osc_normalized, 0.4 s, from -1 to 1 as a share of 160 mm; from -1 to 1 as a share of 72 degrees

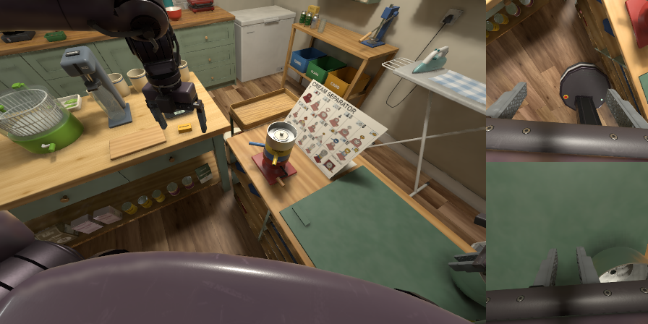R 238 -598 149, 1 1 -100, 61 -79 -1, 26. L 461 221 374, 0 0 -100, 0 -100 0, 110. Base. Camera 126 7 691, 58 7 -81, 12 -99 0

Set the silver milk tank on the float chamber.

[-0.338, -0.450, -0.005, -0.009, 0.002, -0.035, 0.53, 0.002, 0.001, -0.001, 0.000, 0.000, 0.000, -1.00, 0.000, 0.000, 0.000]
